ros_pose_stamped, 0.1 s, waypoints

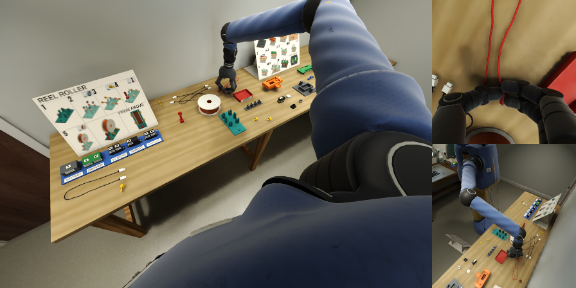R 886 -561 865, 3 5 -100, -84 -54 -5, 0, tips 0 -13 159, 15 4 158, -15 11 161. Base. Camera 121 -45 1560, 50 -29 -82, -50 -87 0
pose: {position: {x: 0.8861, y: -0.5609, z: 0.8653}, orientation: {x: -0.877, y: 0.480, z: -0.001, w: 0.028}}
gripper: {position: 0.0000}
thumb: {thumb_x: 0.0000, thumb_y: -0.0130, thumb_z: 0.1595}
index: {index_x: 0.0152, index_y: 0.0042, index_z: 0.1577}
middle: {middle_x: -0.0152, middle_y: 0.0108, middle_z: 0.1607}
base: {forward: 0.0000, left: 0.0000, turn_left: 0.000}

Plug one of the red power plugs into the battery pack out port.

pose: {position: {x: 0.8855, y: -0.5609, z: 0.8794}, orientation: {x: -0.877, y: 0.480, z: 0.000, w: 0.027}}
thumb: {thumb_x: 0.0000, thumb_y: 0.0003, thumb_z: 0.1503}
index: {index_x: 0.0152, index_y: -0.0014, index_z: 0.1540}
middle: {middle_x: -0.0152, middle_y: -0.0014, middle_z: 0.1536}
base: {forward: 0.0000, left: 0.0000, turn_left: 0.001}
